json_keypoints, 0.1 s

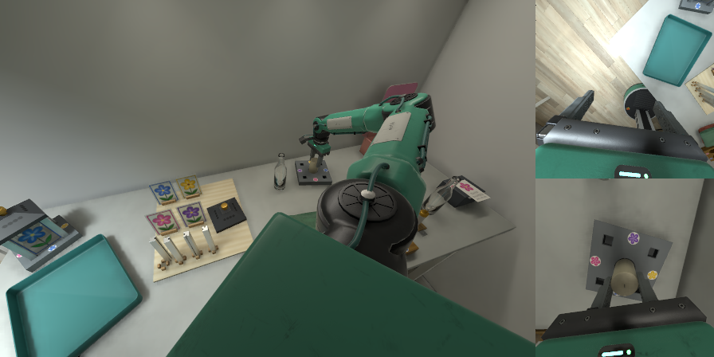R 317 -840 87, 1 0 -100, 87 -50 0, 43. L 591 382 463, 0 0 -100, 0 -100 0, 110. Base. Head -57 44. Camera 99 -70 721, 39 -60 -70, -84 -55 0
{"right": {"points": [315.8, -840.6, 206.5, 289.2, -824.3, 86.4, 344.0, -856.1, 86.7]}, "left": {"points": [591.1, 382.3, 582.6, 590.8, 317.2, 462.7, 590.7, 447.2, 462.6]}, "base": [0.0, 0.0, 0.000], "head": [-0.993, 0.775]}

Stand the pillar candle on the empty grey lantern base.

{"right": {"points": [315.1, -840.5, 200.0, 292.4, -826.6, 79.9, 338.8, -853.5, 80.0]}, "left": {"points": [590.7, 382.4, 582.8, 590.5, 317.3, 462.8, 590.4, 447.3, 462.7]}}
